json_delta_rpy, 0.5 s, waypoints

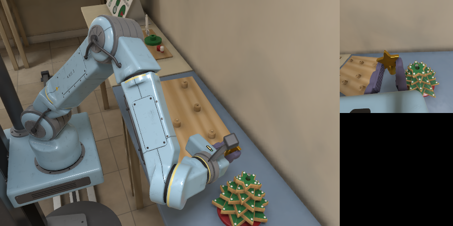R 476 -391 204, 92 31 -22, 30 -95 -11, 26. Camera 169 -786 719, 27 72 -64, 94 -35 0

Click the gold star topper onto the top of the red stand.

{"arm": {"position": {"x": -3.4, "y": -7.1, "z": -0.6}, "rotation": {"roll": -1.6, "pitch": -14.2, "yaw": 5.9}, "grip": 0.00}}
